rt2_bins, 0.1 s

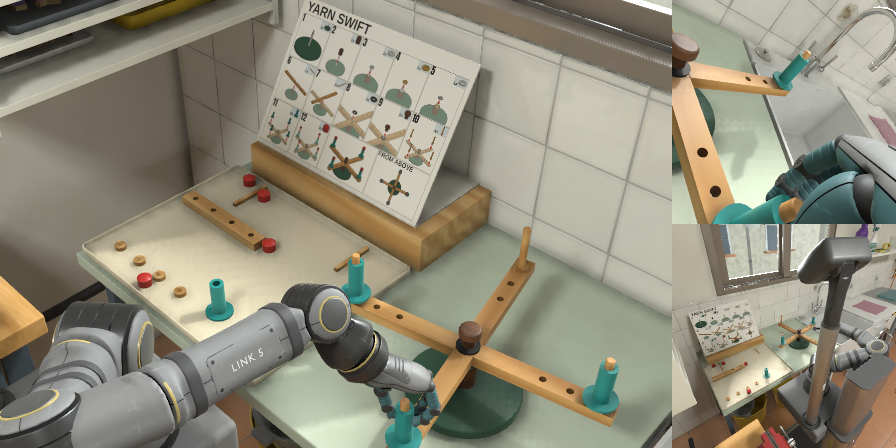R 295 -289 154, 5 2 -100, 63 -77 1, 16, tips 13 24 104, 18 53 105, 3 53 105. Base. Camera -265 -717 991, 57 56 -61, 70 -72 0

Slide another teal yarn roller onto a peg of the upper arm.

0 128 128 128 128 128 128 199 128 128 128 128 128 128 128 128 128 128 128 128
